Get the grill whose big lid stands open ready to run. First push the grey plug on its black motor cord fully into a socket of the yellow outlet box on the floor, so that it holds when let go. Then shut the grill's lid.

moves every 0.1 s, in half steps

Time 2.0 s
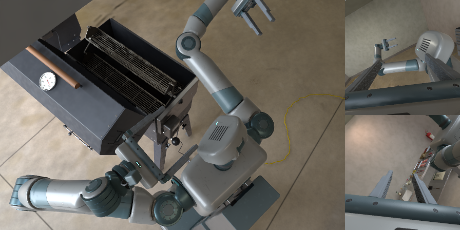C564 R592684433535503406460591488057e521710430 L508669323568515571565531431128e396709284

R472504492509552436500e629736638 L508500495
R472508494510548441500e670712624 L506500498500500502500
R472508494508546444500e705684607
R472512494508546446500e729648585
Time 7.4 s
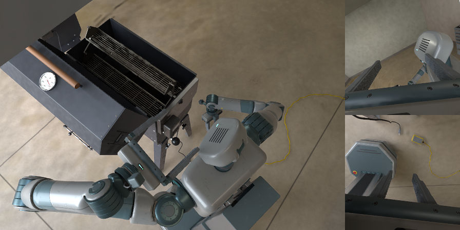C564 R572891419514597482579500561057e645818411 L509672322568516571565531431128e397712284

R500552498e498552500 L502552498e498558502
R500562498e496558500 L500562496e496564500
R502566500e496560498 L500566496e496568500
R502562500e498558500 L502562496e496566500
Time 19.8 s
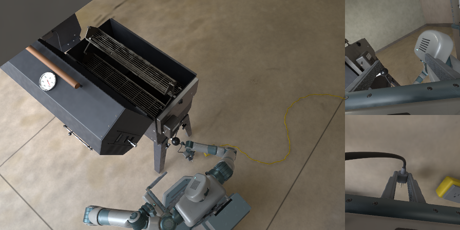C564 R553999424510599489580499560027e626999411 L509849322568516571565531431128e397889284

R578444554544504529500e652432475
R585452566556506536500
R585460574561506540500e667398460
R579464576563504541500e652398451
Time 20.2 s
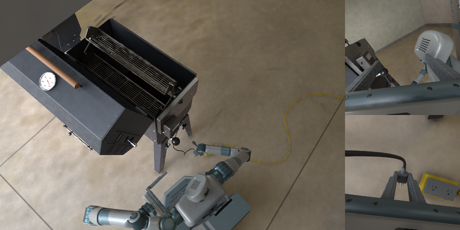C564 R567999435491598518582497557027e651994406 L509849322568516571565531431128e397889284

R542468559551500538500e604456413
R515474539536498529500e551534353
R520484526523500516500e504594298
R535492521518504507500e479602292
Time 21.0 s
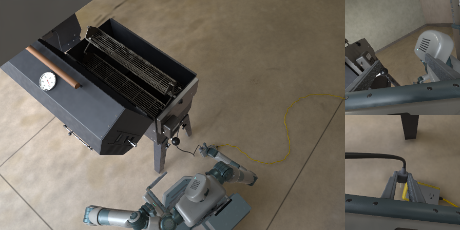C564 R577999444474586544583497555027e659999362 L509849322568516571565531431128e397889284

R519494513514502507500e490510443
R517494513514502507500e499502456
R515492515513502509500e501498464
R519492517515502511500e501498456
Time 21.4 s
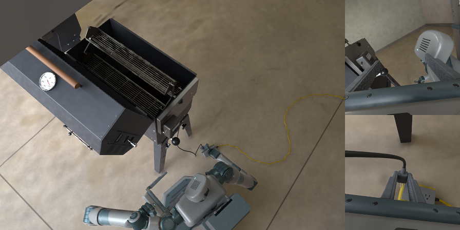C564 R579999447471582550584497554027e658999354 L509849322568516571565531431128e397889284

R538484531529502520500e496496417
R563474547546504531500e494492387
R581470542557504538500e503480380
R592470531561504538500e523464409
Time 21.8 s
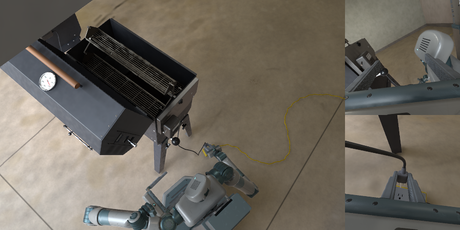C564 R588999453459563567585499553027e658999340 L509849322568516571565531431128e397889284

R593478513558506536500e540454447
R590490496552508532500e549450481
R579502486542510527500
R566510481531514520500
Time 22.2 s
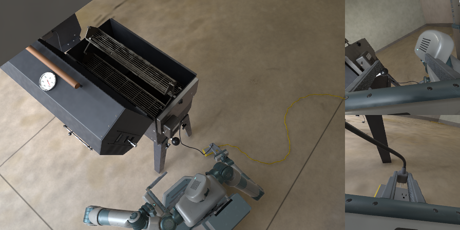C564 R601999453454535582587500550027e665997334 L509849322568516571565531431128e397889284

R545514483519514511500
R523514490512512507500
R510510497506510502500
hold
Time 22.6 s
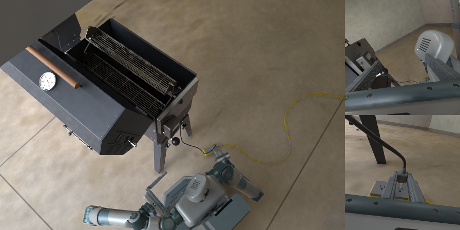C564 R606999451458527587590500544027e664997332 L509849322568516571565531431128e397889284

hold
hold
hold
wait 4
R498504498502498500500
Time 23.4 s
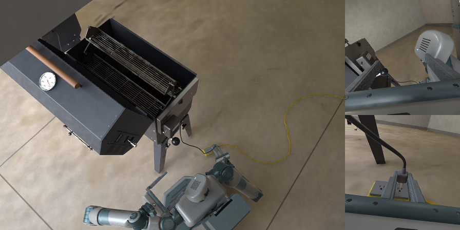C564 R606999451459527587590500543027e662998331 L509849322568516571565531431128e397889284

R500508498502496500500
R500514498
R500516498
R500516498
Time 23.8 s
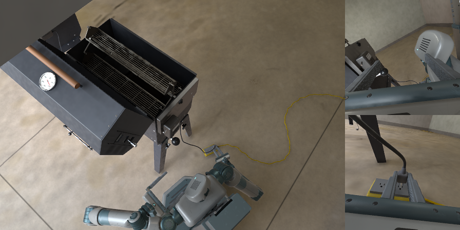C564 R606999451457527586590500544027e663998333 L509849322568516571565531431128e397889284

R500514500
R500514500
R500514500
R498514500
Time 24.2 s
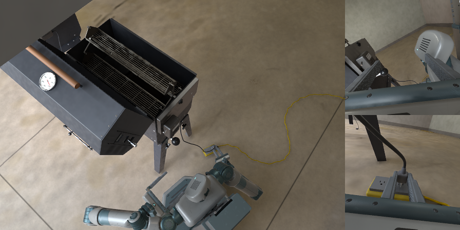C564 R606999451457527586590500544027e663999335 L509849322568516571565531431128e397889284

R500514500
hold
hold
hold
hold
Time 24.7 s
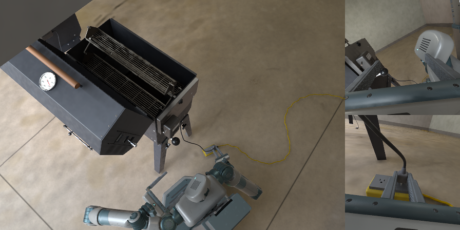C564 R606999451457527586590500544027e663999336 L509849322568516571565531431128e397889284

R500504500
R500508500
R500512498
R500514498
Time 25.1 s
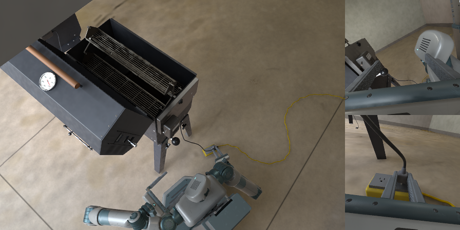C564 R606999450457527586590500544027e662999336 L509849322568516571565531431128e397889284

R500516496498500500500
R502516496
R502518494496500500500
R503524492494500498500
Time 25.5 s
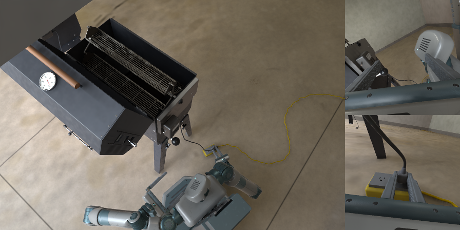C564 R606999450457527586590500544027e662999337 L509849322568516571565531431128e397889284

hold
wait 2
R500512496498500500500
R500502500500500500500
R500494502
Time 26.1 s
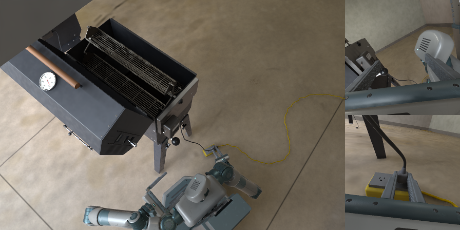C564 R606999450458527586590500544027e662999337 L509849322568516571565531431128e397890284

R500488502
hold
hold
R498492500
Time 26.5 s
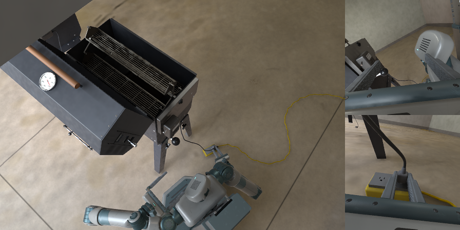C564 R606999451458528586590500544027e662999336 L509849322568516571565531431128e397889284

hold
hold
R500498500502500502500
R500502498502500502531
hold
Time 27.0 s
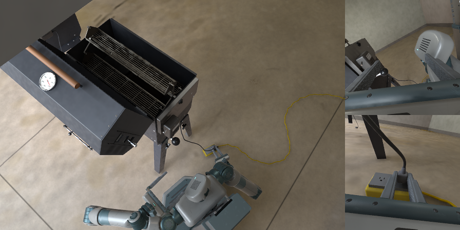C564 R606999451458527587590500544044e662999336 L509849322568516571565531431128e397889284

hold
R500502498500500502500
R502500498
R504496494
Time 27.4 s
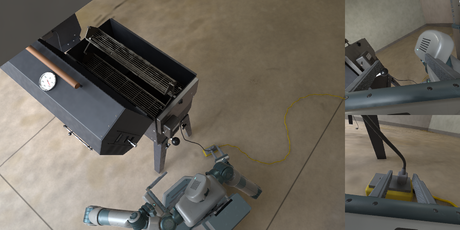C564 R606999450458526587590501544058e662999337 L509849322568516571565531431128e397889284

R507490484
R512478471
R515466457
R516450443
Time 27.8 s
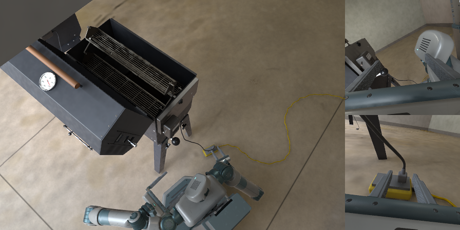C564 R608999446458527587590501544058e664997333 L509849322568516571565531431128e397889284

R511432437
R498418438
R486410447
R475416460
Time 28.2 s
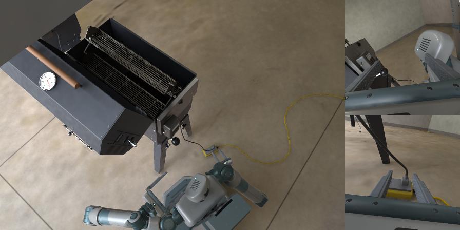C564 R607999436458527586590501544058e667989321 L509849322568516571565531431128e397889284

R468426472
R471446482
R477462490
R486480495
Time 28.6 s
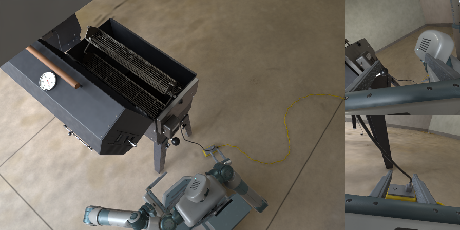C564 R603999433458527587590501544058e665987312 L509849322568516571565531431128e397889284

hold
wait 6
R498500500
hold
hold
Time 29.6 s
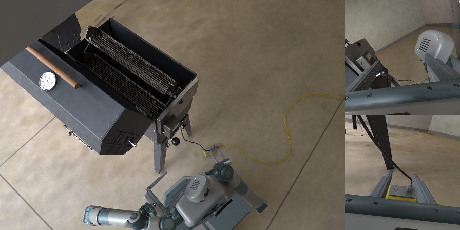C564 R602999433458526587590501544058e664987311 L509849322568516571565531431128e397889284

R500498500 L502498500
R500492500e494496494 L502492500e500494500
R502484500e494488494 L502484500e500486500
R502474500e494476496 L502474498e500476500
R500464500e498464500 L500464498e500466500
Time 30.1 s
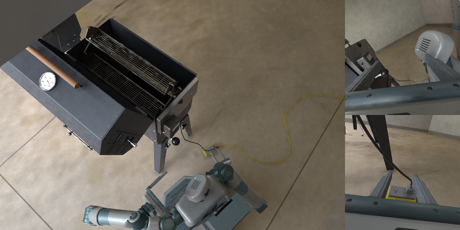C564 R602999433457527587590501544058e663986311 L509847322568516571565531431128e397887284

R500454500e498454500 L500454498e500456500
R500446500e500448500 L500444500e500448500
R500436500e500444496 L502436500e502440502
R500434500e500442494 L502434500e504438502
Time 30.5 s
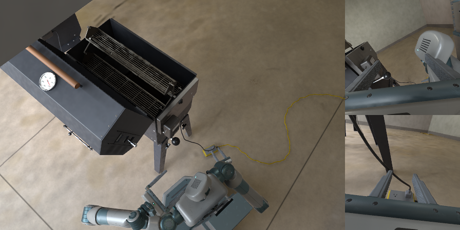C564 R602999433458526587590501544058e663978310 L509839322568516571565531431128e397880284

R500438500e500444496 L502438500e502440502
R500444500e500444498 L502442500e500444500
R500446500e500444500 L502446500e500446500
R500446500e500444500 L502444498e500446500
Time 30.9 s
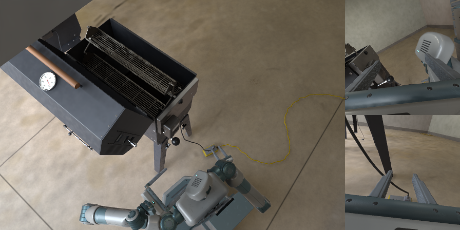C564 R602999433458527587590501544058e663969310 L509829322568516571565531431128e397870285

R500444500e500444500 L502444498e500446500
R500444500e500444500 L500444498e500446500
R500442498e500442500 L502442500e500444500
R500442498e500442498 L502440500e500444500
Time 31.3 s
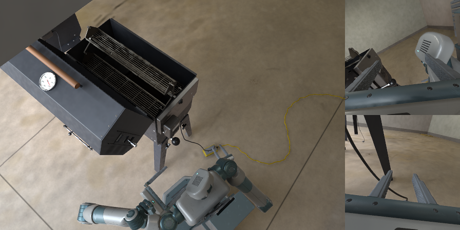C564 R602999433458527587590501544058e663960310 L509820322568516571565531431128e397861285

R500446498e500444500 L502446500e500446500
R500444500e500444500 L502444498e500446500
R502446500e500444502 L500446500e498448500
R500442500e500442500 L500442500e500444500
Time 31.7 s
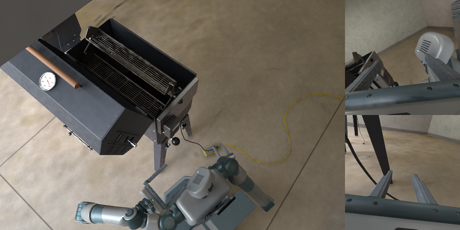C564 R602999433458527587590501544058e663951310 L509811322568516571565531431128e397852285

R502442500e500442502 L500442500e500444500
R500440500e500442500 L502440498e500442500
R500442500e500444500 L502442498e500444500
R500444500e500446500 L502444498e500446498
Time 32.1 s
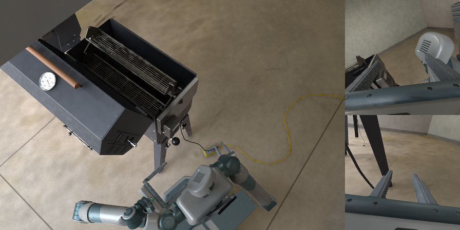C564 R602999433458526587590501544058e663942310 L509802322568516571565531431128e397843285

R500448500e500448500 L502448500e500448500
R500448500e500448502 L502448500e498450500
R500446500e500446500 L502446500e500448500
R500444500e500446500 L502444500e500446500
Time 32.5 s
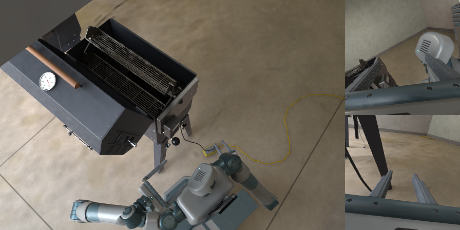C564 R602995433458527587590501544058e663933310 L509794322568516571565531431128e397834285

R502446500e500446500 L502446498e500448500
R502448500e500446500 L502446498e500448500
R502448500e500446502 L502448498e498448500
R500444500e500444500 L500444500e500446500
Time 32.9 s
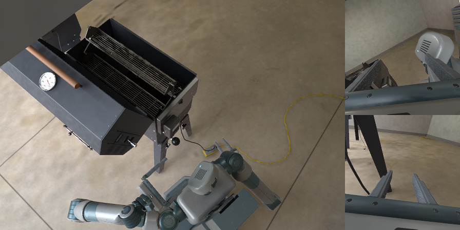C564 R602987433458527587590501544058e663925310 L509785322568516571565531431128e397826285

R500442500e500444500 L500442500e500446500
R500444500e500446500 L500444500e500446500
R500446500e500446500 L502444498e500446500
R500446498e500446500 L502446498e500446500
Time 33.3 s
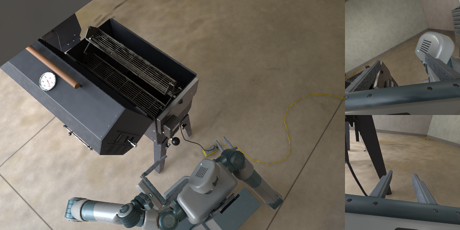C564 R602978433458527587590501544058e663916310 L509776322568516571565531431128e397817285

R500448498e500446500 L502448498e500448500
R500454500e500448504 L502454500e498452498
R500462500e500454506 L502462500e496460498
R500472500e500466506 L502472500e496472498
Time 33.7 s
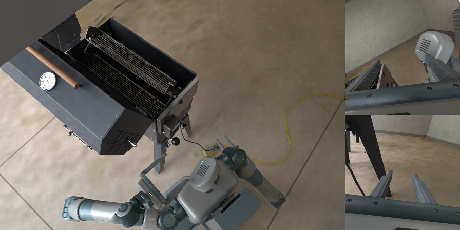C564 R602970433458527587590501544058e663908310 L509769322568516571565531431128e397809284

Re500480502
hold
hold
R502496500
hold
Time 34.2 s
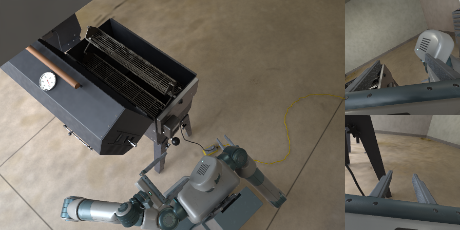C564 R602968433458527587590501544058e663905311 L509767322568516571565531431128e397807284

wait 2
L502496498
R500494500 L502492498
R500486500e500488500 L502484498e500488500
R500476500e500478500 L502476500e500478500
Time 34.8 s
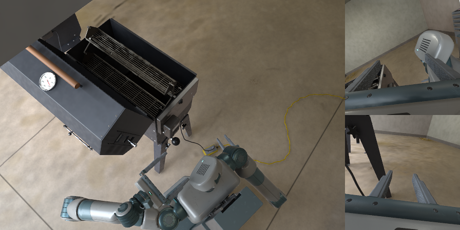C564 R602967433458526587590501544058e663905311 L509766322568516571565531431128e397806284

R500466500e500466500 L500466500e498468500
R500458500e500456500 L500458500e498458500
R500448500e500448500 L502448498e500450500
R502438500e500444496 L502438498e502442502
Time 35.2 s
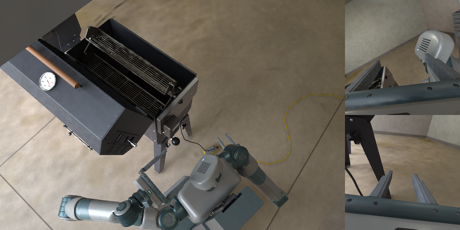C564 R602960433458526587590501544058e663898311 L509759322568516571565531431128e397800284

R502436500e500444494 L502434498e502440502
R502436500e500444494 L502436500e502440502
R500442498e500444498 L502440500e500444500
R500444498e500444500 L502444500e500444500
